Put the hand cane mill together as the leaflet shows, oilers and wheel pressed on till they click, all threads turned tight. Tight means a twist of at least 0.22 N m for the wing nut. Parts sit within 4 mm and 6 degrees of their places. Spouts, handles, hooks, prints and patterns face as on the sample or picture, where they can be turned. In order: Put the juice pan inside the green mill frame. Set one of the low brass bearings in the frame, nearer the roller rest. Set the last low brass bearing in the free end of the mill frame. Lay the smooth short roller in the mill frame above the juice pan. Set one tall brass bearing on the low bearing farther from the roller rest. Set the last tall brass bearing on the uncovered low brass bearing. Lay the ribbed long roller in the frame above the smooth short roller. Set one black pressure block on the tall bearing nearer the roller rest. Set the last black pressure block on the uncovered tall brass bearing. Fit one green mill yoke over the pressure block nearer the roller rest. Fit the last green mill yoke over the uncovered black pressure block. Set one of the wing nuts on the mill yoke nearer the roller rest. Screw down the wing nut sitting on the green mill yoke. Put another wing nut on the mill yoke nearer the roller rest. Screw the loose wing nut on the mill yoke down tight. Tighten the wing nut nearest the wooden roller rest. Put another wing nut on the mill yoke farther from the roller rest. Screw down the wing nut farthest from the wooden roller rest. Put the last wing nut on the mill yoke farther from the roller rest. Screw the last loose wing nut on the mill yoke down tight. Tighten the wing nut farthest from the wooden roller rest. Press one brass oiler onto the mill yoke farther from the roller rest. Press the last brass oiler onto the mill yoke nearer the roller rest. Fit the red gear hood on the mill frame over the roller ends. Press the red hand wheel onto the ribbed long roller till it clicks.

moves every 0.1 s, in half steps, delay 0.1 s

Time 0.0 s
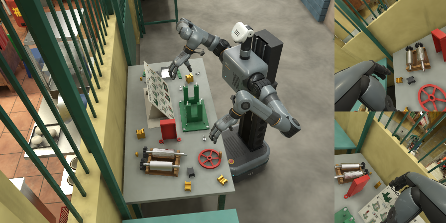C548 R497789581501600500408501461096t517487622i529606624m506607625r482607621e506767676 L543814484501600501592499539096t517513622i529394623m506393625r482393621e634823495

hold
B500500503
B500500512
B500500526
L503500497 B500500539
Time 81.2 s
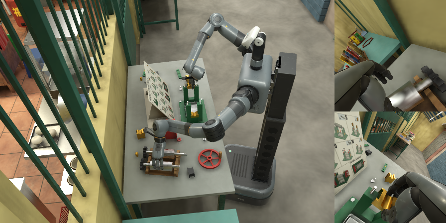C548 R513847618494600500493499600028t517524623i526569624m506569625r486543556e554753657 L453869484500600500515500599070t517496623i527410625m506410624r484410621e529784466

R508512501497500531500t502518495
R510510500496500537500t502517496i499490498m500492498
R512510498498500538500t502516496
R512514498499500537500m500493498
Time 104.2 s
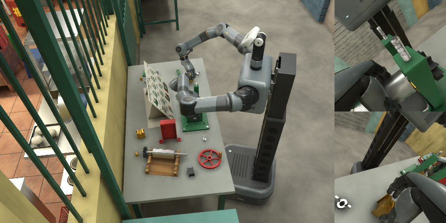C548 R513880682500600500543500410050t517514624i527580625m506580625r484580621e572790689 L512872593500600498400500498046t517487623i526424625m506424625r485423622e502791517

hold
hold
R503500500t500503500i500497500m500497500r500497500 L500504500t501469493i499518496m500510497r500505499
Rt500505500i500495500m500495500r500495500 Lt500489499i500506499m500503499r500502500
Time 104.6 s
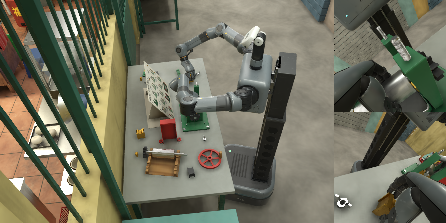C548 R513881682500600500543500410049t517514624i527579625m506580625r484580621e572790689 L512872593500600498400500497046t517487623i526424625m506423625r485423621e502791517

Ri500495500m500495500r500495500 Lt500501500i500499500m500499500r500499500
Rt500504500i499494500m500495500r500495500 Lt500501500i500498500r500498500
Rt500504500i499494500m500495500r500495500 Lt500501500i500498500m500498500r500498500
Rt500504500i499494500m500495500r500495500 Lt500502500i500498500m500498500r500497500
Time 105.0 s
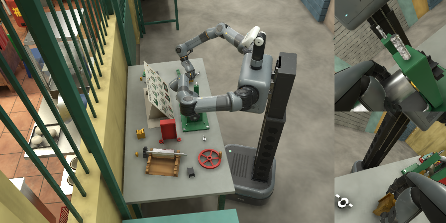C548 R513881682500600500543500410038t517519624i526573625m506574625r485574621e572790689 L512872593500600498400500498050t517489623i526422625m506422625r485421621e502791517

Rt500505500i499494500m500495500r500495500 Lt500505499i500495500m500494500r500495500
Rt500505500i500499500m500495500r500495500 Lt500508500i501491500m500490500r499490500
Rt500507499i500495499m500498500r501494500 Lt500508500i501490500m500489500r499490500
Rt501521494i499487496m500495498r500497499 Lt500504501i501494500m500494500r499494499
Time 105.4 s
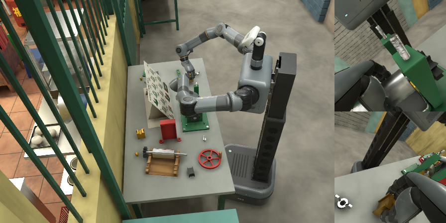C548 R513881682500600500543500410031t517522624i526570625m506569625r486568621e572790689 L512872593500600498400500498067t517496623i527413625m506412625r484411622e502791517

Rt503534487i498479493m500491496r500495498 Lt500501500
Rt504538485i498477492m500490496r500494498 Lt500499500
R499498498t504538485i498476492m500488496r500495499 L502496499
R500492497 L502488499
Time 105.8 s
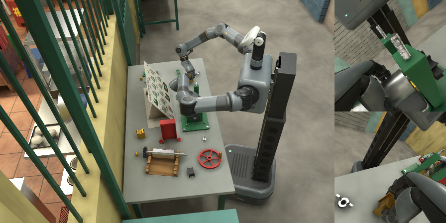C548 R513881682500600500543500410028t517524624i525568625m506569624r486568621e572790689 L512872593500600497400500498070t517497623i527410625m506410625r483410621e502791517

R501484494t504538484 L500478500
R500464490r500494498 L499460498
R499444480500502500500 L498442491t500497500i500501500m500503500r500503500
R502426467 L492430481t500495500i499507500m500508500r501506500
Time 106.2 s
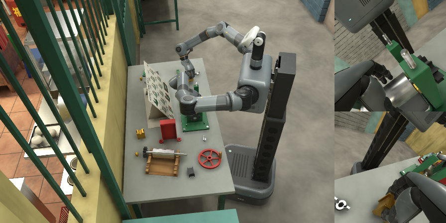C548 R513877681500600500543500410028t517524624i525568625m506569625r486568621e573788690 L512866593500600497400500498070t517497623i527410625m506410625r484410621e502789516

R503412456501504502500 L482422468t500495500i499510500m500505500e509460467
R501406448501508502500 L470418457t500495500i500503500m500505500r500505500e512456461
R502410442498512501500 L463420448500496500500t500495500i500503500m500504500r500505500e516460453
R502416436497514500500 L458422442500490500500t500495500e519466448
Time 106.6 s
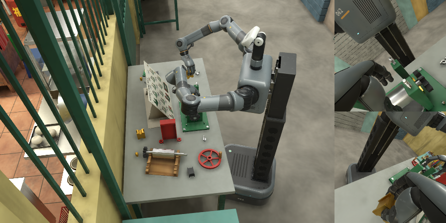C548 R513857670499600501538501407028t517524624i525568625m506569625r486568621e580776691 L505847584499600498400499496056t517490623i527418625m506418625r484417621e505779506

R501420432499516498500 L455424439500484500500t500496500i500503500m500501500e523470445
R502424426500516500500 L452426441500474500500t501485499i499509499m500504499e525474446
R502428423498518501500 L451430440499468498500t500497500i500502500m500501500e528474449
R504432422498518501500 L449436441499464498500t500503500i500498500e529478453
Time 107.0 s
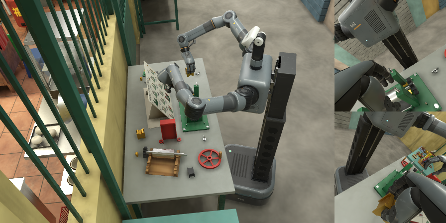C548 R513843656500600501528501404028t517524624i525568625m506569625r486568621e584771691 L496832573500600498402499481041t517481623i526424625m506421624r484419621e509774496

R502434421498516501500 L449440444500462500500e529482456
R501438416498516501500 L446444443500462500500e526484463
R500444412500516500500 L442448442500462500500
R500456412500514500500 L439454441500462500500
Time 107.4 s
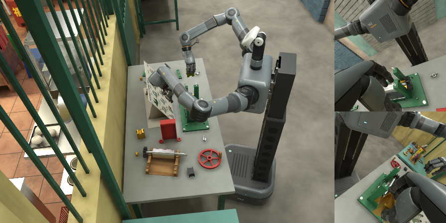C548 R514829636500600501514501401028t517524624i525568625m506569625r486568621e586764689 L483818559501600499413500451049t517486623i527420625m506420625r484419621e517770485

R500470415498512501500e486478486 L433460441498462501500
R500486430498510501500e484484487 L430468443498462501500
R500498446498506501500e483492488 L427476446501462502500
R499504467e486498493 L424488448501464502500
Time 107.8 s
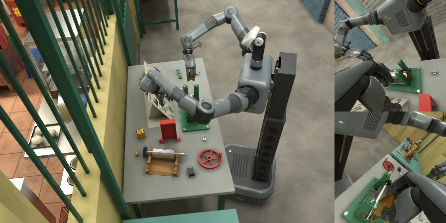C548 R514825620500600500506501400028t517524624i525568625m506569625r486568621e583761687 L467811546501600499430500428050t517487623i527420625m506420625r484419621e519769482

R499506486e492500496 L421500451500464500500
L420514457498462501500
L421528464498462501500
R503496500 L424542474501462502500
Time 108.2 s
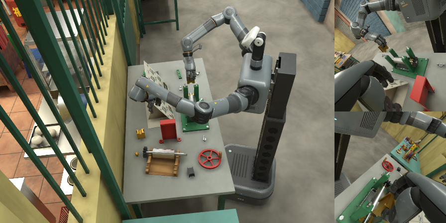C548 R513827618500600500506500400028t517524624i525568625m506569625r486568621e581761686 L452812537501600499450500413050t517487623i527420625m506420625r484419621e517770484

L429556483500462503500
L438568494500462503500e480520519
L444576504500462503500
L452580511500462503500
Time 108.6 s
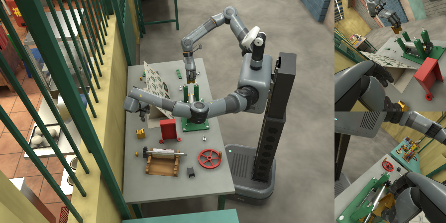C548 R513827618500600500506500400028t517524624i525568625m506569625r486568621e582761686 L436828534501600499480500402050t517487623i527420625m506420625r484419621e512777490

L460584517501462502500
L467588527501464502500
L474592532501468502500e492526509
L479594538501474502500e488528517
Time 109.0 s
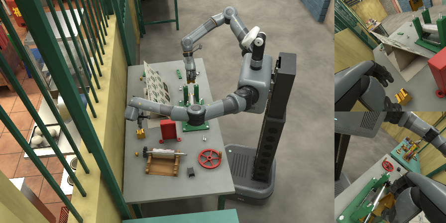C548 R513827618500600500506500400028t517524624i525568625m506569625r486568621e582761686 L429844538501600500505500400050t517487623i527420625m506420625r484419621e510782491

L483592542500480503500e485534523
L490590544500488503500e487538526
L495580541e484540531
L498560533501498502500e490532526
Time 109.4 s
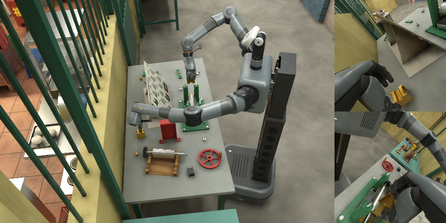C548 R513827619500600500506500400028t517524624i525568625m506569625r486568621e581761686 L425864547501600500517500402050t517487623i527420625m506420625r484419621e507789496

L499536521
L500516510
R502494499
hold
